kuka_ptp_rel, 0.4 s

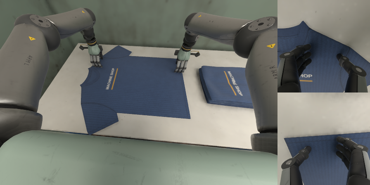R joints 100 14 -129 48 -67 31 -53, 701 -233 824, 1 0 -100, -100 0 -1, 69, tips 0 -44 145, 23 43 147, 0 43 147, -23 43 147. L joints 99 20 -133 39 -69 36 -68, 701 353 826, 0 0 -100, 100 0 0, 70, tips 0 45 145, 23 -42 147, 0 -42 147, -23 -42 147. Torso joints 644. Base. Head 5 58. Camera 125 6 1356, 52 5 -85, 9 -100 0

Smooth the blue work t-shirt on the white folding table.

R: PTP_REL {A1 -0.36, A2 -0.12, A3 -0.14, A4 -0.39, A5 0.25, A6 0.04, A7 -0.09}
R: GRIP(69.4)
L: PTP_REL {A1 -0.45, A2 -0.09, A3 0.02, A4 -0.16, A5 0.40, A6 -0.12, A7 0.20}
L: GRIP(70.3)
